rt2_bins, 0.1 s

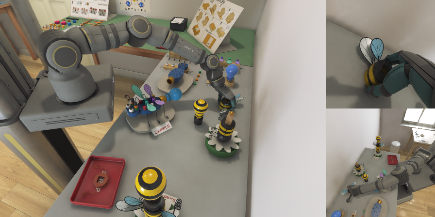R 660 -4 13, 7 4 -100, 51 -86 0, 45, tips 13 11 105, 20 69 106, 6 68 105. Base. Camera 286 -567 594, 11 71 -70, 99 -16 -2

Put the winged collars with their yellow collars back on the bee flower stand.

0 128 128 128 128 128 128 160 128 128 128 128 128 128 128 128 128 128 128 128
